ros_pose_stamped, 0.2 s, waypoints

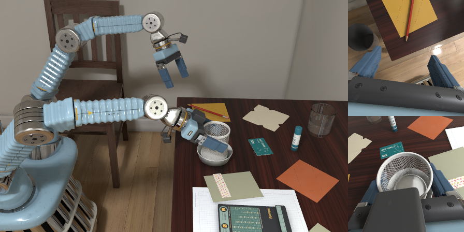R 769 -201 74, 86 6 -50, 7 -100 0, 82. L 635 133 95, 40 -25 -88, -52 -85 1, 94. Camera 655 -1083 717, -2 84 -54, 100 3 1
right_pose: {position: {x: 0.7688, y: -0.2005, z: 0.0736}, orientation: {x: -0.865, y: -0.031, z: -0.500, w: 0.018}}
right_gripper: {position: 0.0819}
left_pose: {position: {x: 0.6348, y: 0.1333, z: 0.0953}, orientation: {x: 0.934, y: -0.263, z: 0.232, w: 0.068}}
left_gripper: {position: 0.0936}

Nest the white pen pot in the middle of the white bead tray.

right_pose: {position: {x: 0.7687, y: -0.2003, z: 0.0682}, orientation: {x: -0.865, y: -0.031, z: -0.500, w: 0.018}}
right_gripper: {position: 0.0722}
